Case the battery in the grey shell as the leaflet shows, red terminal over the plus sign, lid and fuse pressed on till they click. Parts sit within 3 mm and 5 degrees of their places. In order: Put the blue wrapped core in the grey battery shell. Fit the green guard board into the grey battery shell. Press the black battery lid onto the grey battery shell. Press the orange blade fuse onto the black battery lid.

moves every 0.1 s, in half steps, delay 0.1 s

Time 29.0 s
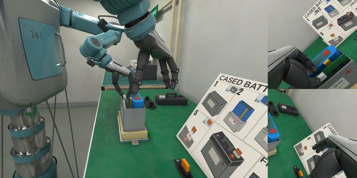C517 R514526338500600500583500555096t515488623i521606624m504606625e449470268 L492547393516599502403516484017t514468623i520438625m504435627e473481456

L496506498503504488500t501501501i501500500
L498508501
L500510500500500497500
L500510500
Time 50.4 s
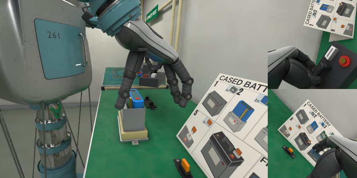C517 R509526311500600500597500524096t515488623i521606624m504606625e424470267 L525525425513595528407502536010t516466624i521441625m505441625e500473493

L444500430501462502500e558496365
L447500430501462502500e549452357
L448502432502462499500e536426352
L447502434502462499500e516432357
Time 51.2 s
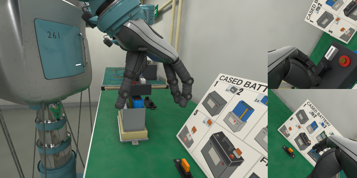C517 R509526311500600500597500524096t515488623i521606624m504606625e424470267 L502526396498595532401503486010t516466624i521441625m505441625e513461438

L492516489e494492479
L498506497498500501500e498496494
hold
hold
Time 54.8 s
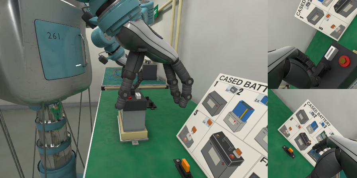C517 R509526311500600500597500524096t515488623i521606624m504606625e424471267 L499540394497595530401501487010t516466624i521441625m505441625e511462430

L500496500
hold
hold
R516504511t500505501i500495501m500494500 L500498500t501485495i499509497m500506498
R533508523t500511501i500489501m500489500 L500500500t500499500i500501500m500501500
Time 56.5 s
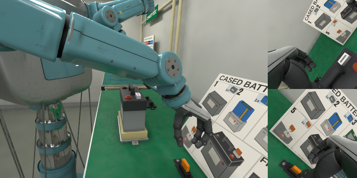C517 R539564332498600500599502517029t515524625i521568626m504568625e454490297 L501524394497596527401501487043t515482624i521424625m504424626e511450434

R501548502t500502500i500499500m500499500 L571438527484500499500e494448595
R501536502i500501500 L583454530484500499500e496478601
R500520500 L590468532484500499500e496502601
L591476534483500498500e494514598
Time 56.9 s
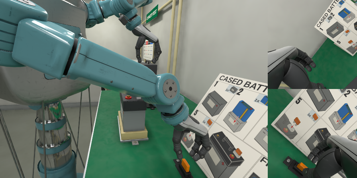C517 R540574332499600500599501516025t515527624i521567625m504567625e455496303 L517512400498599516401500487044t515483624i521423625m504423626e510437452

L594484534483500498500
R500500500 L591490534485500497500
L581494531488500497500
L567496525490500497500
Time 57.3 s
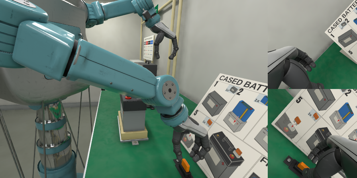C517 R540574332499600500599501516026t515527624i521567625m504567625e455496303 L536509406499600504401500487045t515483624i521423625m504423626e508441470

L549498518493500498500
L534500512
L519500505
hold
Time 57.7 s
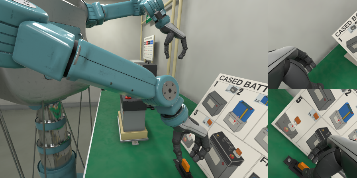C517 R540574332499600500599501516026t515527624i521567626m504567625e455496303 L546508410500600500401500487045t515483624i521423625m504423626e507443477

hold
hold
hold
R500510500t500503500i500497500m500497500
R500518500t500505500i500495500m500495500
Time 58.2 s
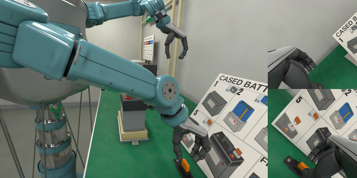C517 R540574332499600500599501516026t515527624i521567625m504567625e455496303 L547508410500600500401500487045t515483624i521423625m504423626e507443477

R498522501t500505500i500495500m500495500
R499520498t500505500i500494500m500495500
R499518498t500505500i500494500m500495500
R500514500t500505500i500494500m500495500
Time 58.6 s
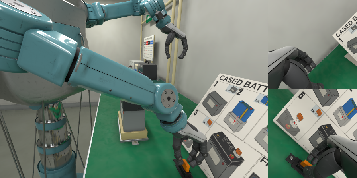C517 R539578332499600500599501516013t515532625i521561626m504561626e455498305 L547508410500600500401500487045t515483624i521423625m504423626e507443477

R501508502t500505500i500494500m500494500
Rt500505500i500494500m500494500
Rt500505498i500496498m500498499
R499502498t502517493i499489495m500495497
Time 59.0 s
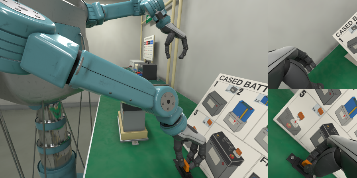C517 R540579332499600500599501516006t515535625i521556627m504556626e455499307 L547508410500600500401500487045t515483624i521423625m504423626e507443477

Rt503528487i499483491m500492495
Rt504530486i498481491m501490495
Ri498480490
Ri494481491
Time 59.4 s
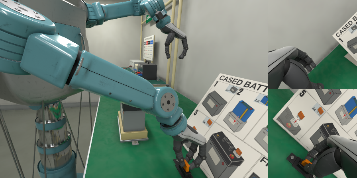C517 R540580332499600500599501516003t517537624i528554625m505556625e455499307 L547508410500600500401500487045t515483624i521423625m504423626e507443477

Rt502530486m500490495
R500498500
R502496499
R502494499
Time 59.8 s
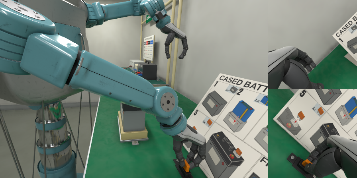C517 R540580332499600500599501516003t515538624i521555625m505556625e455499307 L547508410500600500401500487045t515483624i521423625m504423626e507443477

hold
R501496502
hold
hold
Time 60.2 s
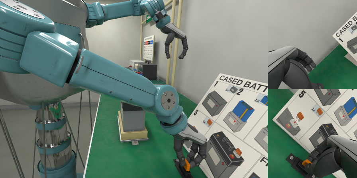C517 R540579332499600500599501516003t515538624i521555625m505556625e455499306 L547508410500600500401500487045t515483624i521423625m504423626e507443477

hold
R500478500
R498452501
R498424504
R493406510502502499500
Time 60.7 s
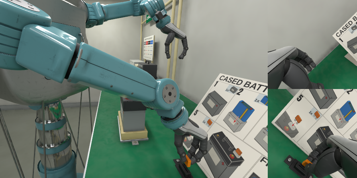C517 R540574332499600500599501516003t515538624i521555625m505556625e455496303 L547508410500600500401500487045t515483624i521423625m504423626e507443477

R483398521
R474400532500502500500
R465408547500504500500t505529486
R458418560502504499500
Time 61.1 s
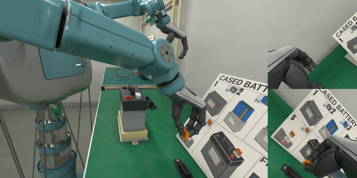C517 R537553337500600500599500515003t515538624i521555625m505556625e453487294 L547508410500600500401500487045t515483624i521423625m504423626e507443477

R449432569502502499500
R446442574499502498500
R442452579499502498500
R439460584502502499500
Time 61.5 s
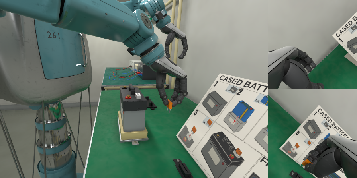C517 R526538350502600500599498512003t515538624i521556625m505556625e454481292 L546508410500600500401500487045t515483624i521423625m504423626e507443477

R437470586502502499500
R437476586500502500500
R442488579500502500500
R451500568
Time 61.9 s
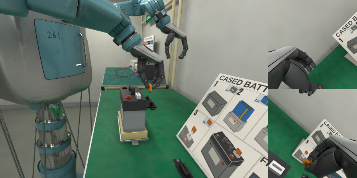C517 R513531368504600500599496510003t515538624i521556625m505556625e458481297 L546508410500600500401500487045t515483624i521423625m504423626e507443477

R468514544
R484522522
R493518508
R498506504
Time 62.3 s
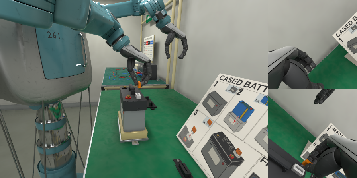C517 R506533378504600500599496510003t515538624i521556625m505556625e461483304 L546508410500600500401500487045t515483624i521423625m504423626e507443477

hold
hold
hold
R499504498500496500500
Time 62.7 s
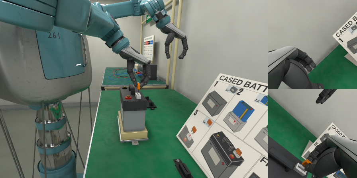C517 R506533379504600501599496510003t515538624i521556625m505556625e461484304 L547508410500600500401500487045t515483624i521423625m504423626e507443477

R499508498500494500500
R499510498500494500500t506528487m500489494
R500510500
R500510500
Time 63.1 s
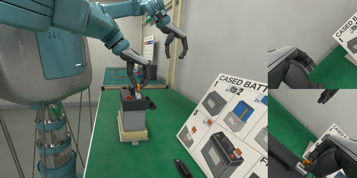C517 R505535379504600501599496514003t516538624i521556625m504556625e460484304 L547508410500600500401500487045t515483624i521423625m504423626e507443477

R498510501
hold
R500502500
hold
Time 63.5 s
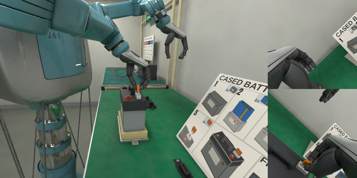C517 R505536379504600501599496514003t516538624i521556625m504555625e460485304 L546508410500600500401500487045t515483624i521423625m504423626e507443477

hold
R500508500500496500500
R500516500498494501500
R500522500500496503500
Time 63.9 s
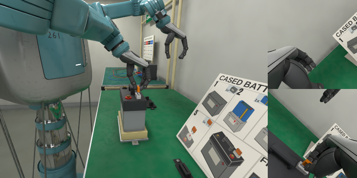C517 R505537379504600501599496516003t516538624i521556625m504556625e460485303 L546508410500600500401500487045t515483624i521423625m504423626e507443477

R500524500500498503500
R499526498
R499528498
R499522498
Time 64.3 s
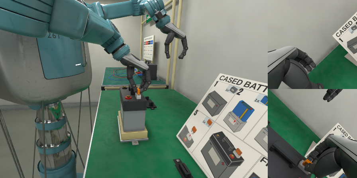C517 R506539379503600501598497517003t515538624i521555625m504556625e460486303 L546508410500600500401500487045t515483624i521423625m504423626e507443477

Rt504529486m501490495
R497514500
R497506500
R497500500
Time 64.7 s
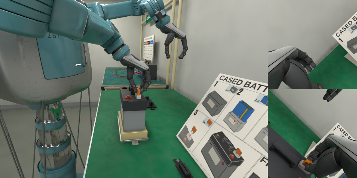C517 R505539379503600501598497517003t515538624i521556625m505556625e460486303 L546508410500600500401500487045t515483624i521423625m504423626e507443477

R497494500
hold
R500494500
Re497504500
hold
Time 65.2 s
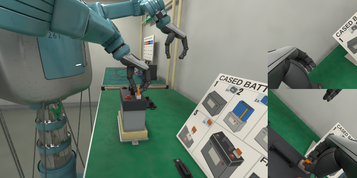C517 R505539379502600500599498517003t515538624i521556626m505556625e460486303 L547508410500600500401500487045t515483624i521423625m504423626e507443477

hold
R498496501t502522491i499484493m500492496
Rt501508498i500494498m500497499
Rt500499500i500501500m500501500
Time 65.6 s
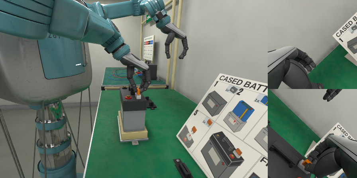C517 R505539379503600500599497517003t515538624i521556626m505556625e459487303 L547508410500600500401500487045t515483624i521423625m504423626e507443477

Rt500499500i500501500m500501500
Rt500499500i500502500m500502500
R500494500t500501499i500499499m500499499
R500478500t500498499i500502499m500502499
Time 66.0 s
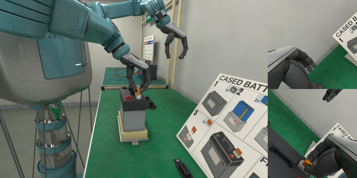C517 R505538379503600500599497517008t515536624i521559626m505559626e459486303 L547508410500600500401500487045t515483624i521423625m504423626e507443477

R499460498t500491500i500509500m500508500
R498442491t500485500i500516499m500514500
R497432480t500483501i500517500m499515500
R491430459i500511500m499511500
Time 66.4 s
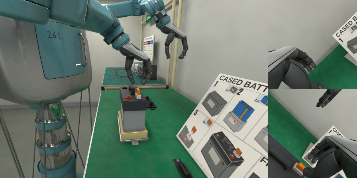C517 R505529378503600501598497517028t515526624i521570625m505569625e460482302 L547508410500600500401500487045t515483624i521423625m504423626e507443477

R488434441
R489448446i500501500
R492466460
R495484481
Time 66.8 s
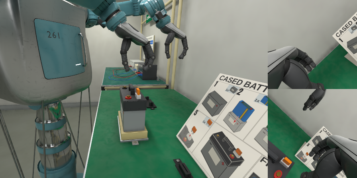C517 R503516367503600501598497517045t515517625i521577625m504577625e456474293 L546508410500600500401500487045t515483624i521423625m504423626e507443477

hold
R500500500
hold
hold
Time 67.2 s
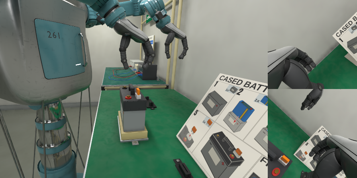C517 R502515366503600500599497517045t515516625i521577625m504577625e455472291 L547508410500600500401500487045t515483624i521423625m504423626e507443477

hold
hold
hold
hold
